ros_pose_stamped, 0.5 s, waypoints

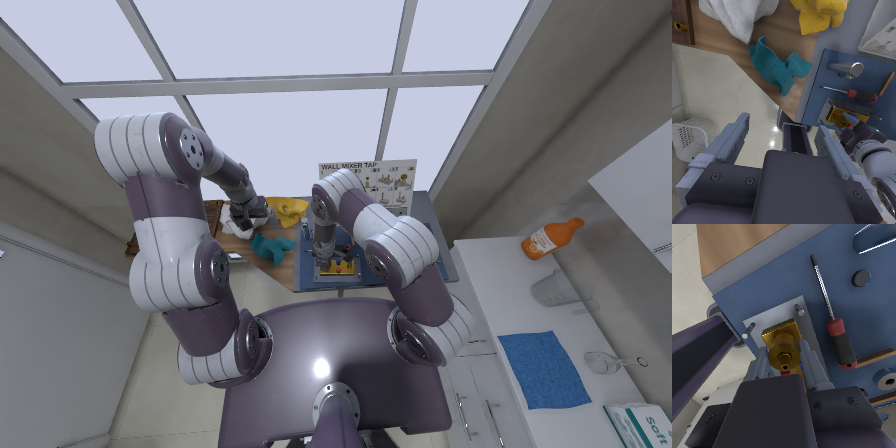R 362 6 84, 1 1 -100, 96 -28 1, 42. L 431 217 288, -1 0 -100, 0 -100 0, 94. Base. Camera 14 -4 920, 53 -5 -84, -9 -100 0
right_pose: {position: {x: 0.3622, y: 0.0056, z: 0.0836}, orientation: {x: 0.801, y: 0.599, z: 0.006, w: 0.001}}
right_gripper: {position: 0.0423}
left_pose: {position: {x: 0.4306, y: 0.2168, z: 0.2883}, orientation: {x: 1.000, y: 0.000, z: -0.003, w: 0.002}}
left_gripper: {position: 0.0940}
base: {forward: 0.0000, left: 0.0000, turn_left: 0.000}

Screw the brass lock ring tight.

right_pose: {position: {x: 0.3605, y: 0.0047, z: 0.0837}, orientation: {x: 0.996, y: 0.094, z: 0.005, w: -0.002}}
right_gripper: {position: 0.0338}
left_pose: {position: {x: 0.4303, y: 0.2166, z: 0.2885}, orientation: {x: 1.000, y: 0.000, z: -0.003, w: 0.002}}
base: {forward: -0.0001, left: 0.0000, turn_left: 0.000}
